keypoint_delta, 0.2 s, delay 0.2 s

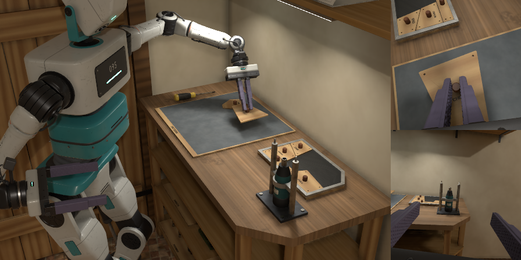R -265 677 959, 95 7 32, 31 6 -95, 128. L 181 835 1671, 13 81 -57, -97 0 -22, 15. Camera 925, -1 49 87, 100 3 0

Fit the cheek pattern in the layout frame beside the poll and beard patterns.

R500500500500500500501500500 L520479432556501514524501519
